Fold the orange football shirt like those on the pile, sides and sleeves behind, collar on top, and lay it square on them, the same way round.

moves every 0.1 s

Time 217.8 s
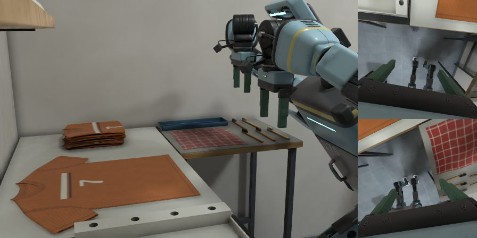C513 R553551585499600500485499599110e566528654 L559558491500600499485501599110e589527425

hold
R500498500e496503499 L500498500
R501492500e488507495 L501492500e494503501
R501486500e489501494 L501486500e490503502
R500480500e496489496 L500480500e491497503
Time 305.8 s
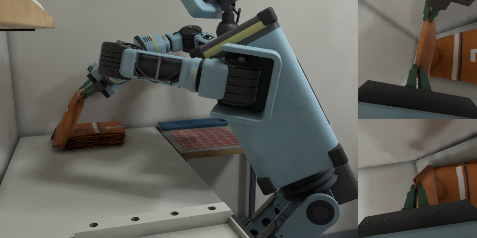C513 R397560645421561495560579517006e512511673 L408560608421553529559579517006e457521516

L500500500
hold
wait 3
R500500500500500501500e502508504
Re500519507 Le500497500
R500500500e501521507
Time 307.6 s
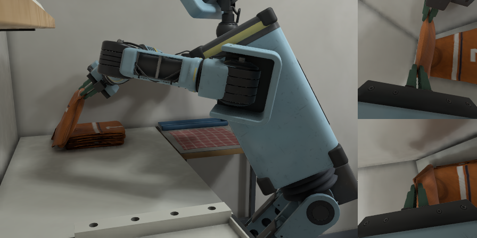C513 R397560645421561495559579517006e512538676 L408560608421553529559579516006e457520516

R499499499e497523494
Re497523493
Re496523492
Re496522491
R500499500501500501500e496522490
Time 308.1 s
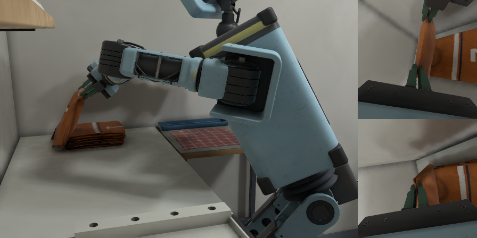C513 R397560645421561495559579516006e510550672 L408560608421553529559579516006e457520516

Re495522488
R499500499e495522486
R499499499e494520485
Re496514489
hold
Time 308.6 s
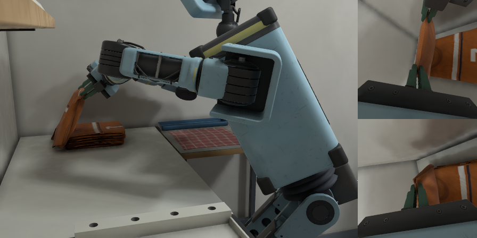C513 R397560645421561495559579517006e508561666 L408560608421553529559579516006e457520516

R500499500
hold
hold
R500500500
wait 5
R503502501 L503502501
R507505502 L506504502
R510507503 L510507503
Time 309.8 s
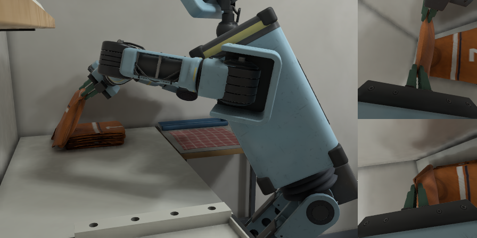C513 R398561645421561495559579517006e509562667 L409561608421553529559579517006e457520517

R512509504 L513509504
R514510503 L514510504
R514511503499500501500 L513510504500500501500
R514510504 L513511504
R513510504 L514511504
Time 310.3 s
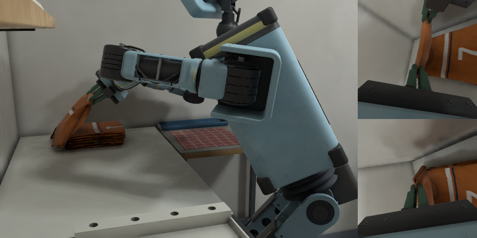C513 R405566647420560495558580516006e517566671 L416566610420553529558579517006e458523519

R513511504 L513511504
R513511503 L513511504
R513511503500500501500 L513511504500501501500e502503506
R513512504 L513511503e502502506
R513512504 L513512503
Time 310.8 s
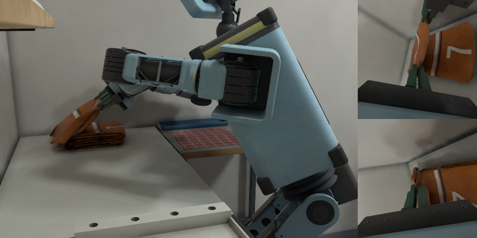C513 R412572649420559495558580516006e524570675 L423572612420552530558580516006e459525522

R512511503 L512512504
R511512503499500501500 L512512504
R512513504 L512512503500500501500
R512512503 L512512504
R512512503 L512513504
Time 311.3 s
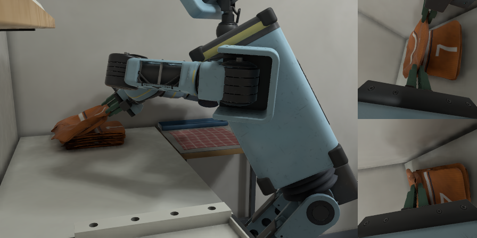C513 R419579651419558495557581516006e533572678 L430579614420551530557580516006e460529526

R512512503 L512512503499500501500
R512512503500500501500 L512512503
R512512503 L513512504500500501500
R512512503499500501500 L512512504
R513511504 L512511504500500501500e505504508
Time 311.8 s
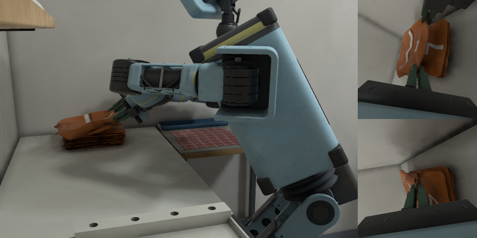C513 R425585653418558495556581515006e541574680 L436586616419550530556581516006e462534529

R512511503500499501500 L512511503
R510509503 L510509503499500501500
R507507502 L508507502
R504503501 L504503501
L501501500
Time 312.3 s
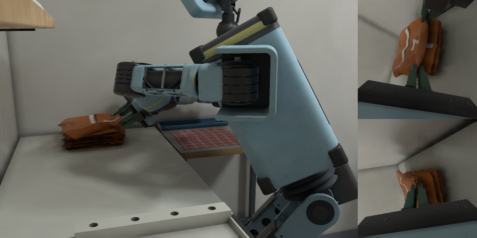C513 R430590654418557495556582516006e547573682 L441590617418550529555582515006e464536533

hold
hold
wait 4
R502501501499500501500 L502501501500500501500
R505502502 L505502502
R506503502500500502500 L506503502500500501500
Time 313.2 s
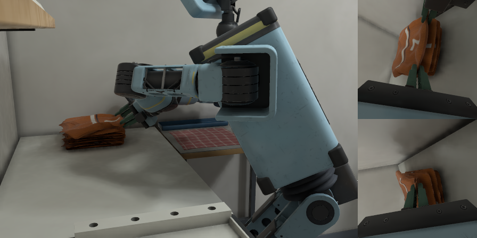C513 R431590655417556494555582515006e548573682 L442590618418549529555582515006e465536533

R505502501500500502500 L506503501500500501500
R503502501
hold
R500500500
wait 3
R500500500500500500508 L500500501500500501510
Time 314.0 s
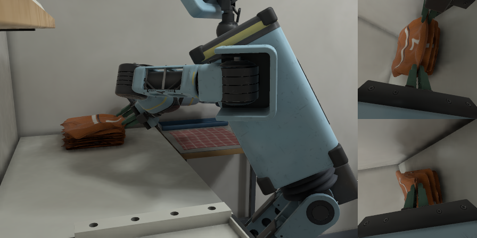C513 R432591655417555494554583515006e550573682 L443591618418549529554582516006e465537534

L500500501500500501508
hold
hold
hold
hold
R500500500500500500507 L500500500500500500507
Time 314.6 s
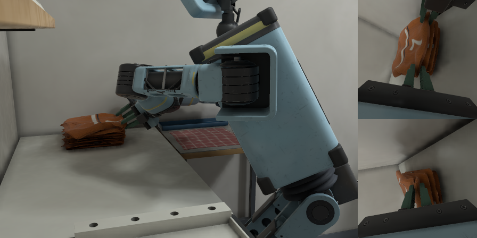C513 R432591655417555494554583515014e550573682 L443591618417548529554583516014e465537534

R501500500
R501499500500500500508 L501499500500500500510
R502499501 L502499500
R503499501 L504499501
R506500502 L506499502500500499500
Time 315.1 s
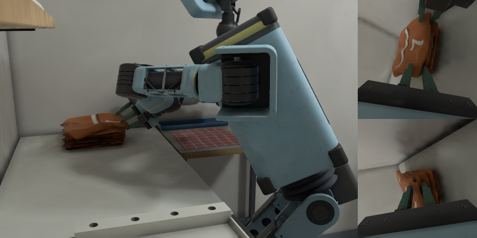C513 R433591655417555494554583515025e551573683 L444591618417548529554583516025e466537535

R508499502500500499500 L508499502e501504501
R509498502 L509498503500500499500e501508501
R509497502500500498500 L509497503500500499500e501508500
R510496503501500498500 L510496503501500498500
R510495503501500497500 L511495503501500497500
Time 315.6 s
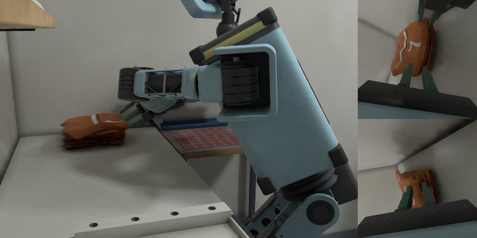C513 R438589656418557495556582516025e555570685 L449589620419550529556581516025e466540535

R511495503501500496500 L512495503501500496500
R510493504501500497500 L510494503501500497500e501504501
R507496502 L506495502
R503499501500500499500
R500500500
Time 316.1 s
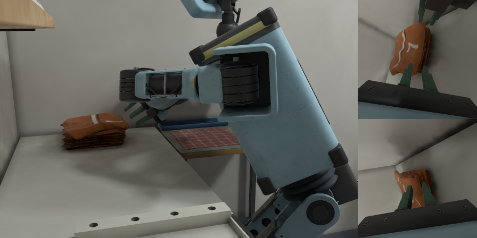C513 R442587657421561496559579517025e557566687 L453587621421553530559579517025e467541536

hold
hold
hold
R499494500500500499503 L500495498500499497503
R499487499501500497505 L500488496500498495505
